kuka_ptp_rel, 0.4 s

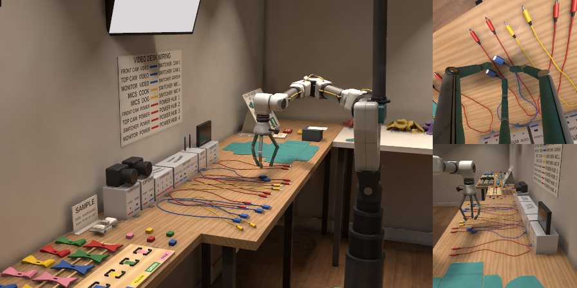R joints 104 43 -101 125 95 -83 45, 491 -114 80, 0 -1 -100, 81 58 -1, 41, tips 0 -41 200, 17 10 199, -17 10 199. Torso joints 335. Base. Camera -155 2176 717, 35 -91 -22, -93 -36 0

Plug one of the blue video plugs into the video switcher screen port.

PTP_REL {A1 -2.80, A2 -0.26, A3 -3.08, A4 0.28, A5 -4.47, A6 3.04, A7 1.39}
GRIP(40.8)
SET_torso({t1 1.7})
